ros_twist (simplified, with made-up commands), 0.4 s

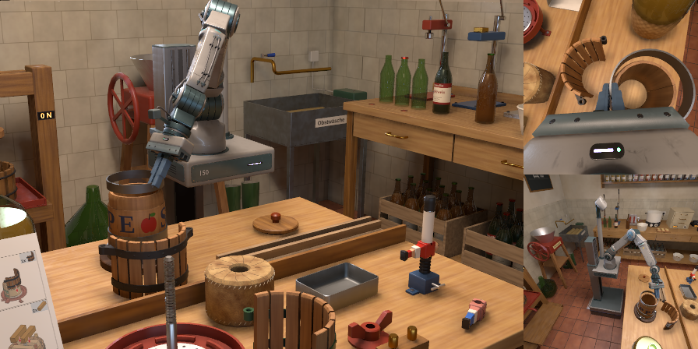R 542 -413 223, 19 -56 -81, -95 -32 -1, 4. Base. Camera 1958 -1068 681, -79 55 -27, 57 82 0

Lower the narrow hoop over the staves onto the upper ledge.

twist: {linear: {x: 0.001, y: 0.000, z: -0.026}, angular: {x: 0.00, y: 0.00, z: 0.00}}
gripper: {position: 0.000}
cmd_vel: {linear: {x: 0.000, y: 0.000}, angular: {z: 0.000}}
